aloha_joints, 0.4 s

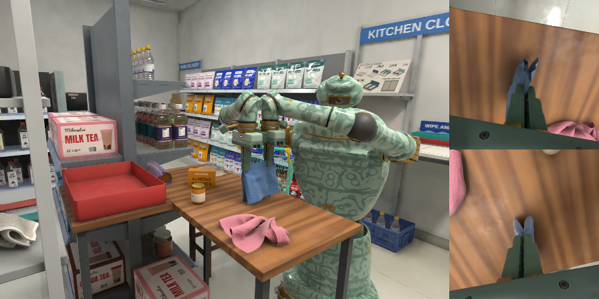R joints 130 31 -87 84 -124 131 28, 607 -169 134, 0 -1 -100, -36 -93 1, 3. L joints 131 -14 -82 62 149 -127 102, 520 -130 136, 1 0 -100, 37 93 0, 3. Torso joints 107. Base. Camera 1360 310 374, -78 -59 -20, -60 80 2
[2.284, -0.239, -1.427, 1.081, 2.601, -2.212, 1.776, 0.02, 2.265, 0.541, -1.519, 1.462, -2.163, 2.287, 0.490, 0.02, 0.107, 0.000, 0.000, 0.000]

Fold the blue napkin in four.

[2.306, -0.235, -1.423, 1.074, 2.641, -2.245, 1.756, 0.02, 2.284, 0.539, -1.514, 1.458, -2.164, 2.303, 0.516, 0.02, 0.107, 0.000, 0.000, 0.000]
